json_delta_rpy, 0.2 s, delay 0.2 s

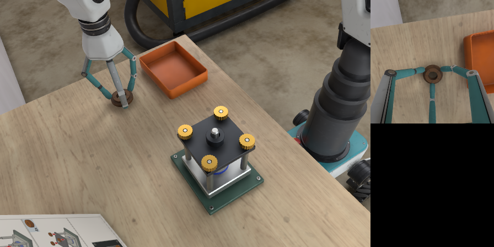R 652 -199 21, 0 0 -100, -80 61 0, 50, tips 0 -29 199, 28 16 199, -27 16 199. Camera 750 373 594, -26 -56 -79, -86 51 -8

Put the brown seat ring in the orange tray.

{"arm": {"position": {"x": -36.1, "y": -4.1, "z": 17.9}, "rotation": {"roll": 0.0, "pitch": -0.1, "yaw": -4.1}, "grip": 0.20}}
